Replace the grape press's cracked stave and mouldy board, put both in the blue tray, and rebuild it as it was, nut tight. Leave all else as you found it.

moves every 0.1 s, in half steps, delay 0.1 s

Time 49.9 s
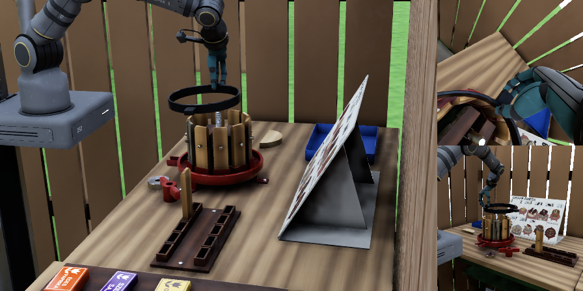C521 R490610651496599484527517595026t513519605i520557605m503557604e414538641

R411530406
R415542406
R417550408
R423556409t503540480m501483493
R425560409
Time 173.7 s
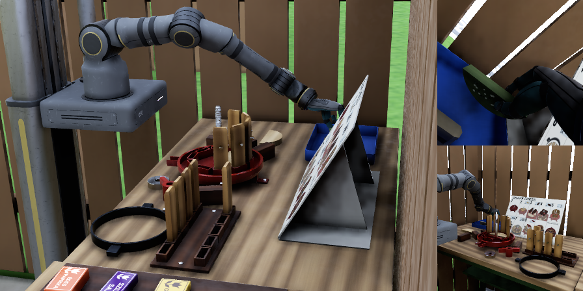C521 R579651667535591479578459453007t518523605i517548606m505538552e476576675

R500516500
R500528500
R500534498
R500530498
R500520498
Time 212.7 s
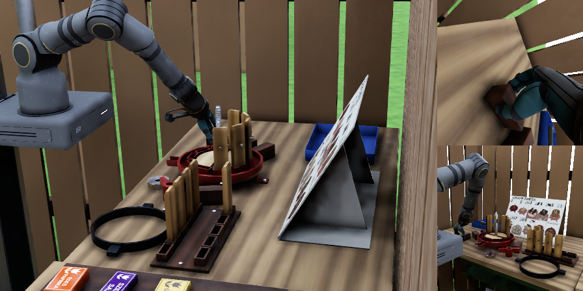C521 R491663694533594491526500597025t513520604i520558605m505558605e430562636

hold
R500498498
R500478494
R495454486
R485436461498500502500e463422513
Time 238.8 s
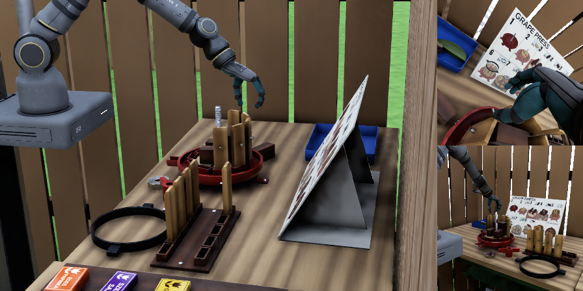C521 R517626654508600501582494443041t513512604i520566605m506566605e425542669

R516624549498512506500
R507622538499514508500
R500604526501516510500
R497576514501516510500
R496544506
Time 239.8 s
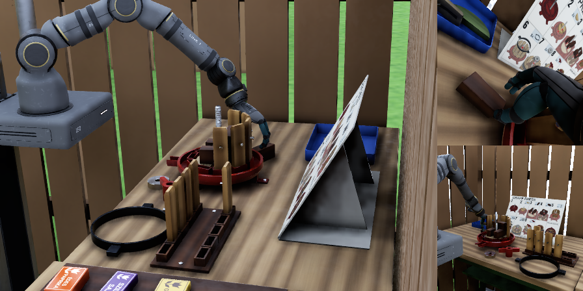C521 R519655664500600500574500432041t513512604i520566605m506566605e436560677

R498516500500502500500i500501500
R496528502500504500500
R496538502
R498536502
R498526500
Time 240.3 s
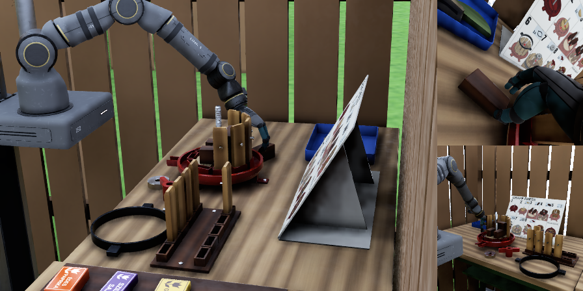C521 R519659664500600500572500431041t513512604i520567605m506566605e437564679

hold
hold
hold
hold
Rt500503500i500497500m500497500
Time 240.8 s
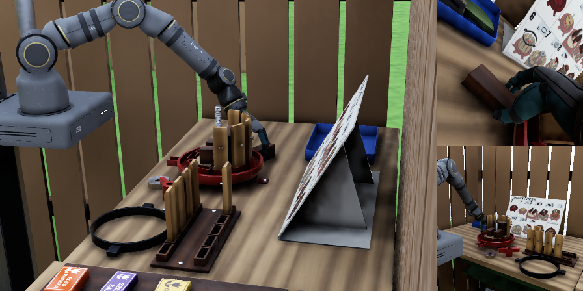C521 R519661664500600500572500431041t513512604i520567605m506566605e437565679

Rt500505500i500495500m500495500
Ri500495500m500495500
Rt500504500i500494500m500495500
Rt500504500i500494500m500495500
Rt500504500i500494500m500495500
Rt500506499i499496499m500497499
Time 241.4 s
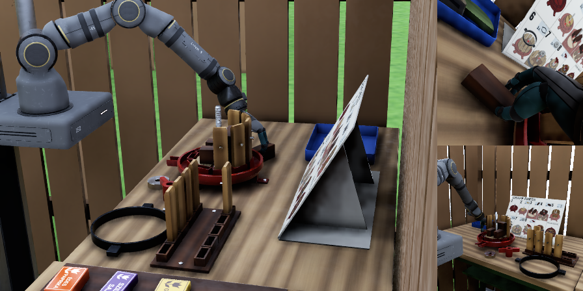C521 R519661664500600500572500431029t513517605i521559606m506559605e437565679

Rt502522494i498490497m499491497
Rt504536485i497483494m499485493
Rt505539482i498480493m499482492
Rt505539481i498478492m499480491
Rt505538482
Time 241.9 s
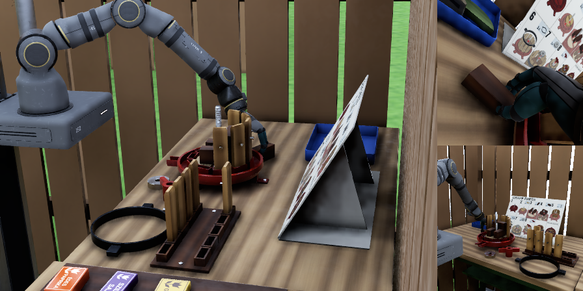C521 R519661664500600500572500431025t513520604i520558605m505558605e437565679

hold
hold
R500498500
R498474500
R494446504498500502500e485458489
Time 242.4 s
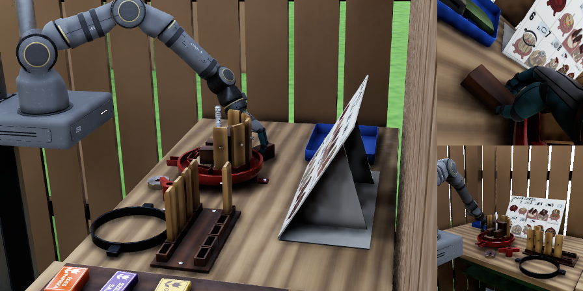C521 R519661664500600500572500431025t513520604i521558605m505558605e437564679

R481414513496498504500
R464398525497494510500
R440396534495492514500
R420406536493488519500
R400422525493486519500
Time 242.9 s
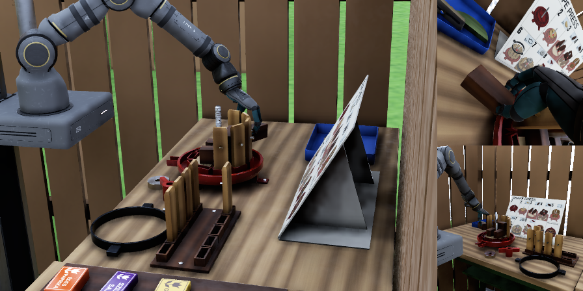C521 R511642668494600497575502433025t513520604i521558605m505558605e428546678

R388438508495484516500
R380456480499482512500
R382470454501480510500
R394484425504478504500
R411496402508478499500
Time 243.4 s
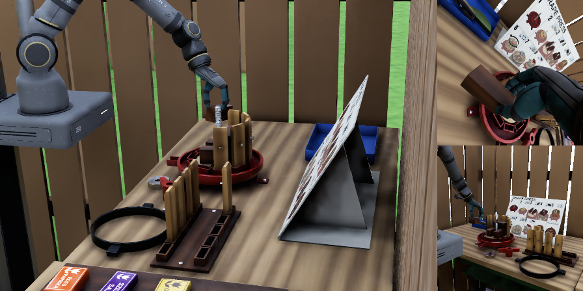C521 R485629664486599493584508446025t513520604i521558605m505558605e409529673

R436506384512476493500
R463514376513476489500
R500520382511474487500
R528524394509472485500
R549522422505474488500
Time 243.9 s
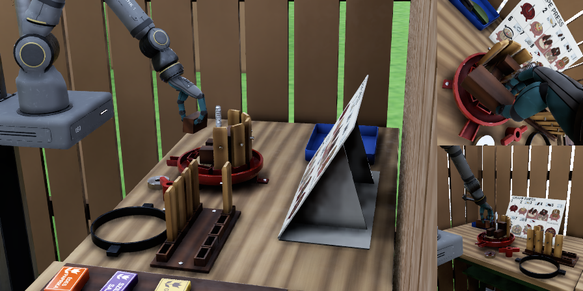C521 R478631641493600499592506462025t513520604i521558605m505558605e405527661

R553518450501480488500
R540512477499488492500
R522508492500494496500
hold
hold
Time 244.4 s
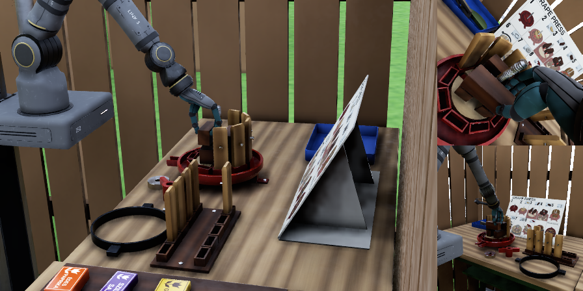C521 R486635633499600500596501473025t513520604i521558605m505558605e409531652

hold
R500502500502500498500
R500504498506502498500
R500512498
R500516498
R502514502
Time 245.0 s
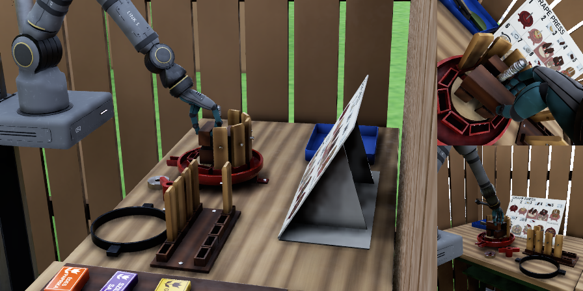C521 R486635633500600503596500472025t513520604i521558605m505558605e410531651

hold
R500504500
hold
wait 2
Rt504531488i497483494m500485494
Rt501511498i499494499m500495499
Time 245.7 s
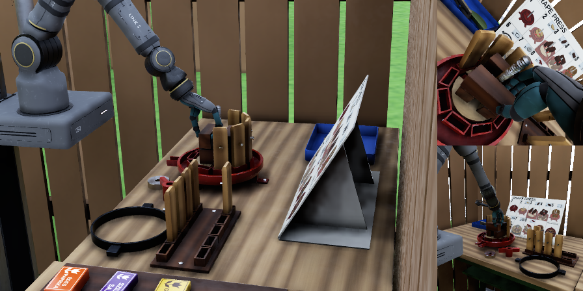C521 R487637633501600503596500472026t513520604i521558605m505558605e411532652

Rt500499500i500501500m499500500
Rt500499500i500501500m499501500
Rt500499500i500502500m500502500
Rt500499500i500502500m500502500
Rt500495500i500506500m500506500
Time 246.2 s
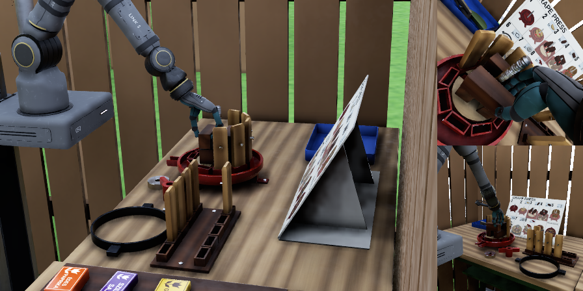C521 R487636633501600503596500472031t512516605i521560606m505560605e410532652

Rt501494500i500507500m500507500
Rt501496500i499504500m500505500
Rt500499500
hold
hold
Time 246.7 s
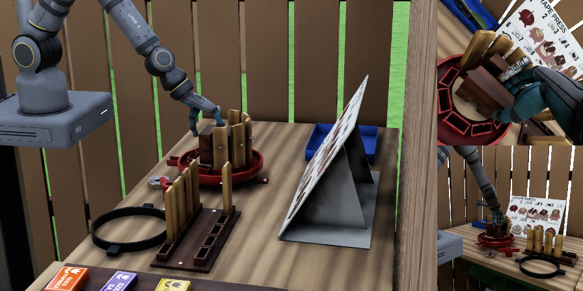C521 R487636633501600503596500472042t513512605i520566606m505567605e410532652

Rm500499500
hold
R500500500
R500484500
R500464500498500502500
R498444498492500505500
R495434490487498509500
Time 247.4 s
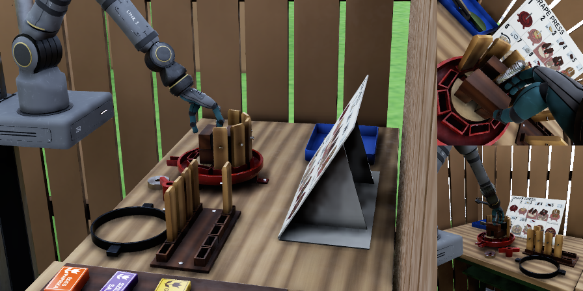C521 R486631633499600501596501472041t512512605i520566606m505566605e406530649

R489432461485498509500
R483434425487500509500
R478450393490500507500
R475466377
R474486367
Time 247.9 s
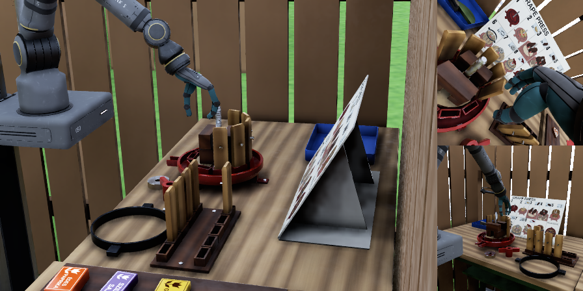C521 R483618617494599492596504472041t512512605i520566606m505566605e396528642

R472498364502500500500
R474508363504500498500
R472516366504500498500
R473522368504500498500
R473526368504500496500
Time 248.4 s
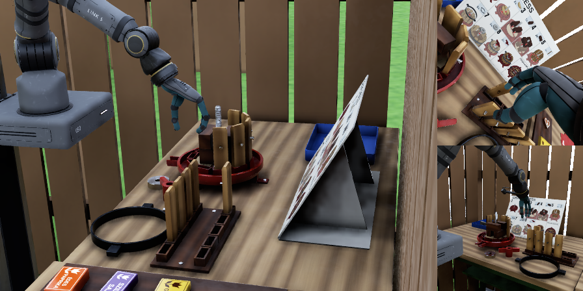C521 R477619587494600495596504473041t512512605i520566606m505566605e389537624

R474532367506500496500
R475536369506500494500
R475542373e487596435
R475544379504500494500e496598444
R477542397e503588458
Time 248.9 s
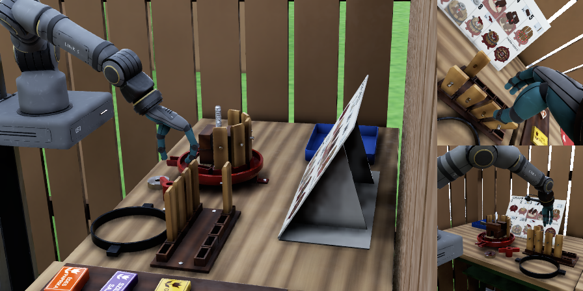C521 R471626558498600499596502473041t512512605i520566606m505566605e386557608

R482536421502502496500
R491524453
R496512478
hold
hold
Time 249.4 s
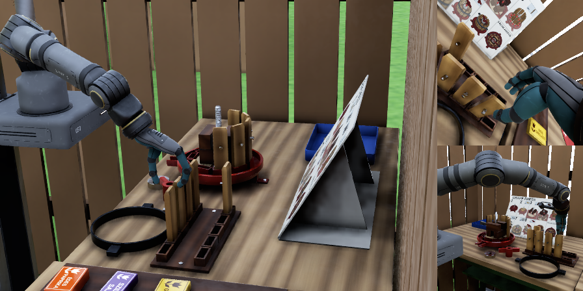C521 R469631548500600500596500472041t512512605i520566606m505566605e387567604

hold
hold
hold
R502502502
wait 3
R500520500500496500500t500503500i500497500m500497500
R498540500500494500500t500505500i500494500m500495500
R498554500t500505500m500495500
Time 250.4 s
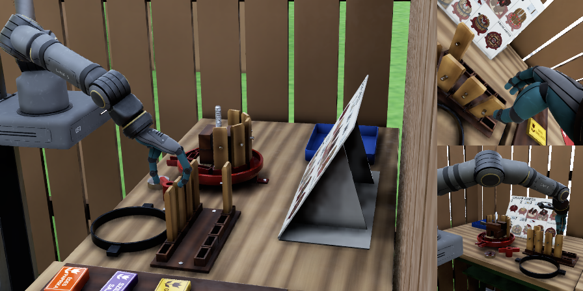C521 R469633548500600500596500473039t513513605i520564606m505564605e388568604

R500552500t500501500i500499500m500499500
R500536500t501511498i499495499m500495499
Rt500502500i500499500m500499500
Rt500508498i500495499m500496499
Rt500498500i500501500m500501500
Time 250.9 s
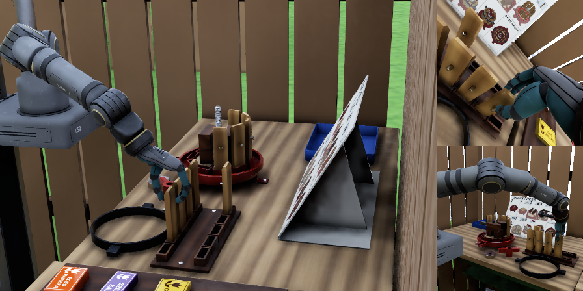C521 R469640548500600500597500475025t513521604i520559605m505559605e388572603

hold
Rt500499501i500499501m500498501
Rt500503500i500496500m500496500
Rt500504500i500495500m500495500
Rt500504500i500494500m500495500
Rt500503500i500495500m500495500
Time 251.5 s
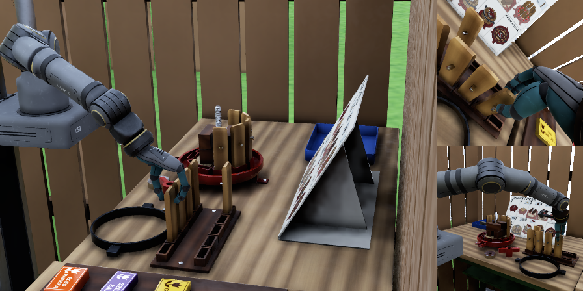C521 R469640548500600500597500475019t513523604i520555605m505555605e388571603

Rt500503500i500495500m500495500
Rt500503500i500494500m500495500
Rt500504500i500494500m500495500
Rt499500500m500495500
Rt500502499i500498499m500499499
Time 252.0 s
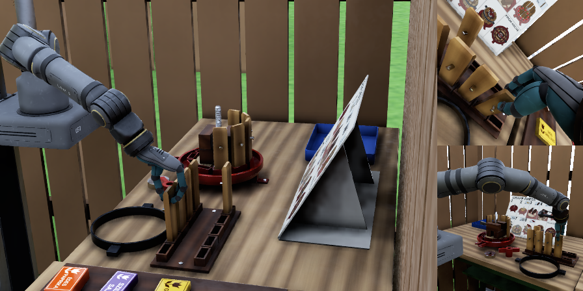C521 R469640548500600500597500475009t513526605i520548606m505548606e388571603

Rt500507498i499497498m500499498
Rt501510497i499497498m500499498
Rm500497499
Rt501507498i499496499
hold
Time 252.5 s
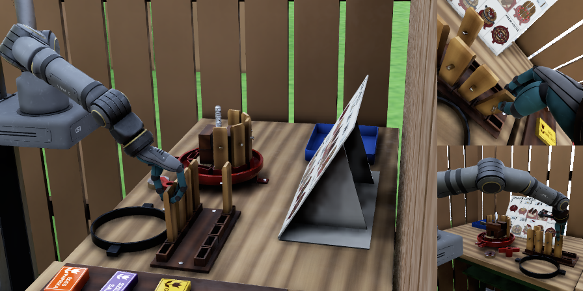C521 R469640548500600500597500475008t513527604i520548605m505548605e388571603

hold
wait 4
R500498500
R500478500
R498450500
R488422501496506502500
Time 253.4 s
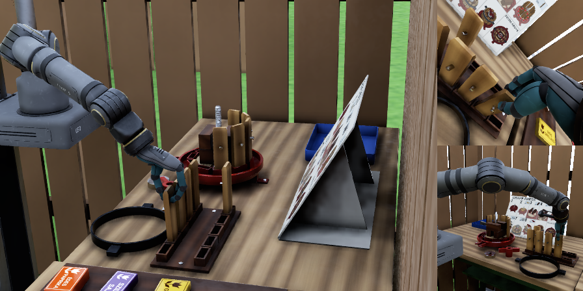C521 R469638548500600500597500475008t513527604i520547606m505548605e388569603

R476404506494514504500
R468410532491526509500
R465428565489536511500
R471456602489542511500
R479476624489542509500
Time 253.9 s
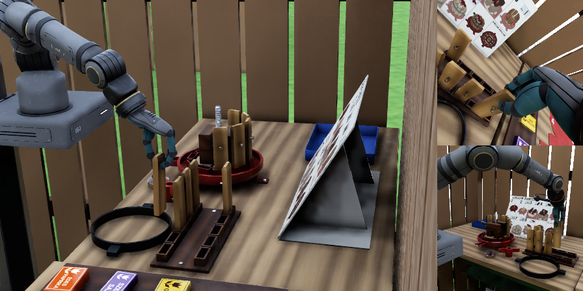C521 R463620555494600494591503459008t513527604i520547606m505548605e384544616

R490492635490540505500
R496500641492538505500
R504504640494536502500e543442627
R510506640496534500500e528462608
R516508639496532498500e516476585
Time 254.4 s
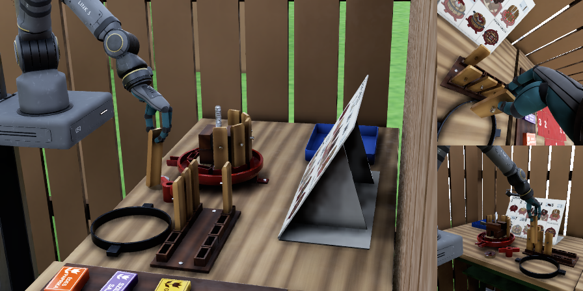C521 R461618584488599489575502434008t513527604i520547606m505548605e394526645

R520512639494532498500
R526512637494532498500
R528514636494532498500
R532514636494530496500
R534516636494530496500
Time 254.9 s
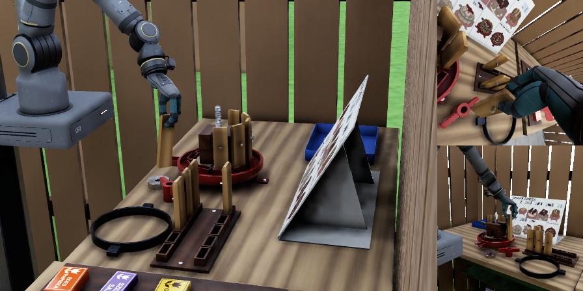C521 R466620615487598488558497418008t513527604i520547606m505548605e397524656

R538516634494528496500
R542514633494530496500
R548512633494530494500
R551510631491530493500
R561508626489530493500
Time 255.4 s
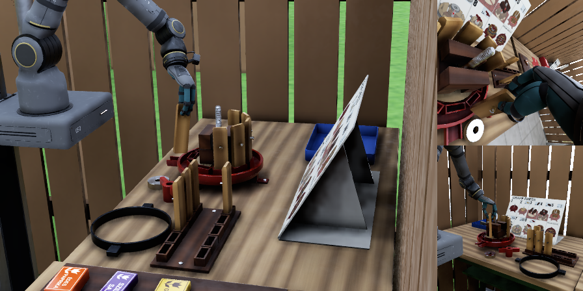C521 R475623645488598485537491408008t513527604i520547606m505548605e411530662

R569506617487532491500e591570542
R579502593485534489500
R583502562483534489500
R570510523485528491500
R548520495487520493500
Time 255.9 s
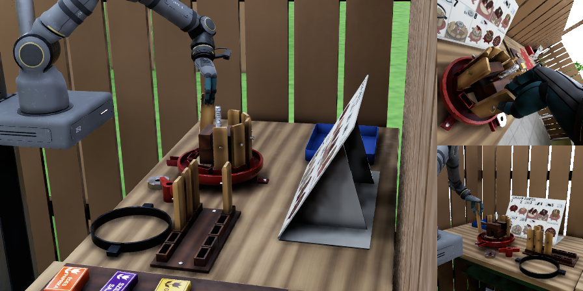C521 R492623666490597477512479403008t513527604i520547606m505548605e430548671

R525518484494512494500
hold
hold
hold
hold
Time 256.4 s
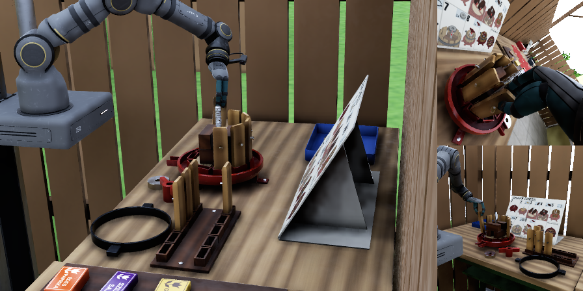C521 R496626664490596474505475403008t513527604i520547606m505548605e433552672

hold
hold
R500502498
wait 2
R500502496494500500500
R500502496492502503500
R500502496492502503500
hold
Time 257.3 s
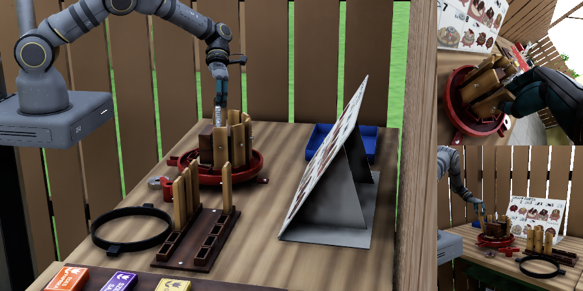C521 R496626663490595471504472404008t513527604i520547606m505548605e433554673

hold
hold
R500504498
R500508498
R500510498
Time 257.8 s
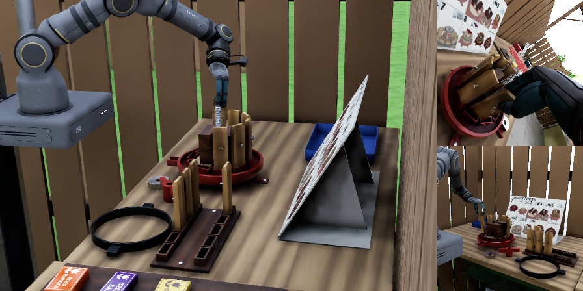C521 R496626663489595470504471405008t513527604i520547606m505548605e434554673

R502510500
R504508506
R509508507502500500500
R504506500510500497500
R499506486518500493500
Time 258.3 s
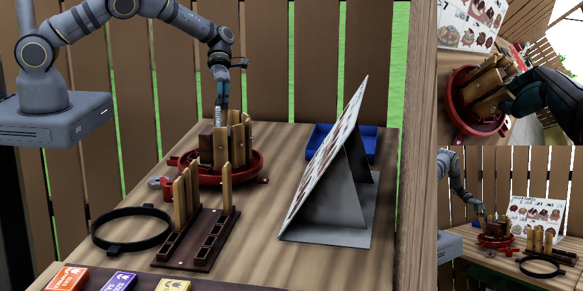C521 R497628664489595472504472404008t513527604i520547606m505548605e434555674

R490508469527500490500
R485510461533500488500
R486510469525500490500
R493506482514500495500
hold
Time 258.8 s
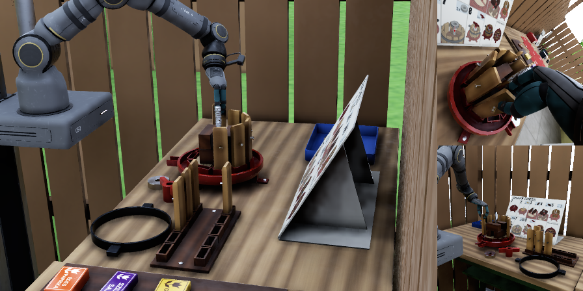C521 R495629658496599490503490401008t513527604i520547606m505548605e430547666

hold
hold
R495508490508500497500
R493514482514500495500
R493518482
R495516492t502507499m500496498
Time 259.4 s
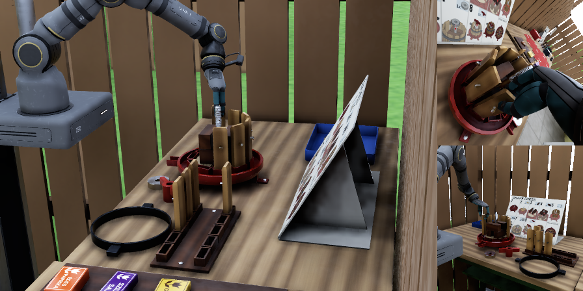C521 R495631657498600495503495400008t513527604i520547606m505548605e428545663

R498512498
hold
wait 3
Rt500505499i500497499m500497499
Rt500502500i500499500m500499500
Rt500499500i500501500m500501500
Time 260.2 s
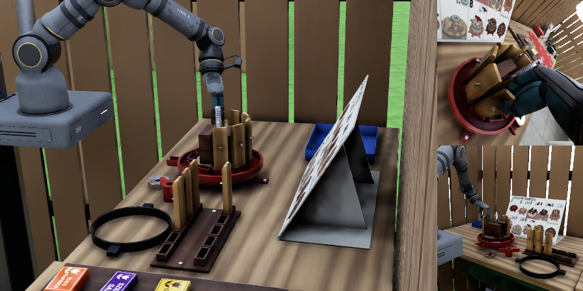C521 R494632656498600496503496400009t514526605i520548606m506548605e428545663

Rt500499500i500501500m500502500
Rt500498500i500502500m500502500
Rt500498500i500503500m500503500
Rt500495500i499507500m500507500
Rt500493500i500510500m500509500
Rt500496500
Rm500504500
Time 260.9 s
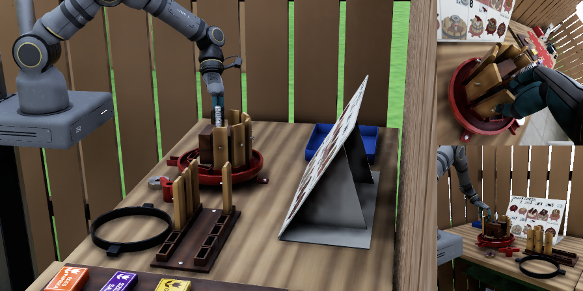C521 R494632656498600496503496400025t513519605i520557606m506557605e428546663

hold
Rt499500500
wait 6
R500498500
R500476500e491490491
R500450498502500500500
